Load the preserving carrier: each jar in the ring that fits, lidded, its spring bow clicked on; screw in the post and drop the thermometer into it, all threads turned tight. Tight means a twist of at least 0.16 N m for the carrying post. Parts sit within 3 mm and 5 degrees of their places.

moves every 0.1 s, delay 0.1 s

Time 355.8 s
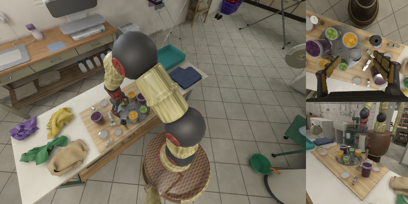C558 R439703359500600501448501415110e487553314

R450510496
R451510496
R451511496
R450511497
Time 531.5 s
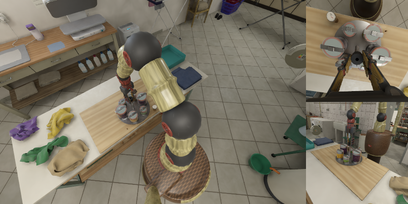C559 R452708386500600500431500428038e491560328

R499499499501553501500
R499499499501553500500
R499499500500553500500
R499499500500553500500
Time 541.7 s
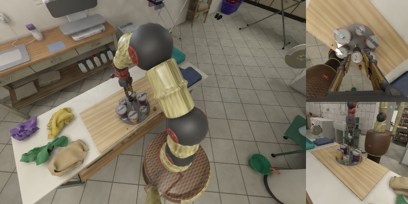C559 R452687386500600501515499599040e498550319

hold
hold
R501501500
R501504500
R502505499
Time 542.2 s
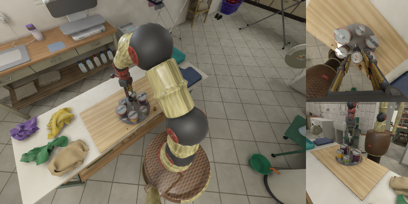C558 R452688386500600501515499599040e498551319

R502504499
R502503499
R501503500
R501503500
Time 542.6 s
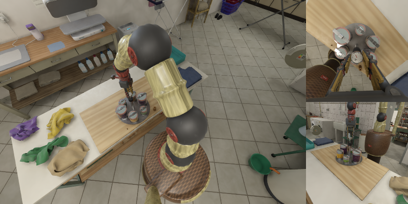C559 R453690386500600501515499599040e497551320

R501503500
hold
hold
hold
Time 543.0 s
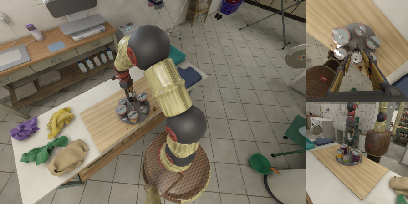C559 R453692386500600501515499599040e497552321

hold
hold
R502498499
hold
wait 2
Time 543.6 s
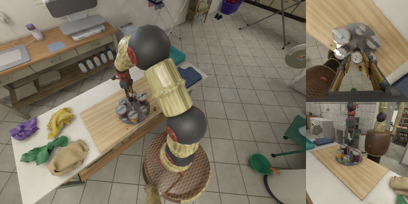C559 R453692386500600501515499599040e497552321

R501505499
R501511499
R501514499
R501513500
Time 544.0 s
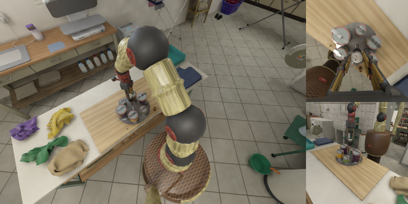C559 R453695386500600501515499599040e496553322

R502510499
R502507499
R502504500
R501503500500500500512
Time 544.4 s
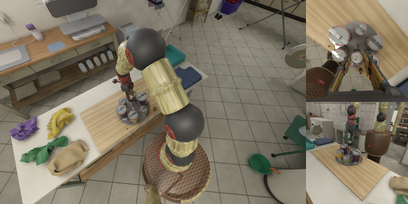C559 R453700386500600501515499599040e495556324

R501501499
hold
hold
hold
